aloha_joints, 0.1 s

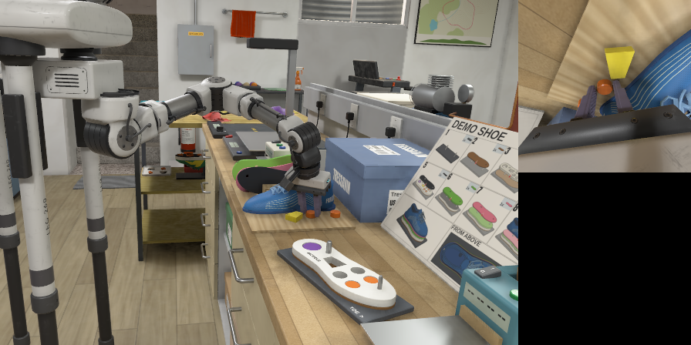R joints -57 104 99 111 -83 -84 64, 742 86 30, 16 28 -95, -88 47 -1, 31. Torso joints 685. Base. Camera 626 -1043 445, -2 96 -27, 100 4 4
[-1.002, 1.815, 1.720, 1.930, -1.449, -1.474, 1.122, 0.28, 0.685, 0.000, 0.000, 0.000]

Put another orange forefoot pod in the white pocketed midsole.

[-1.002, 1.815, 1.719, 1.930, -1.449, -1.474, 1.122, 0.17, 0.685, 0.000, 0.000, 0.000]
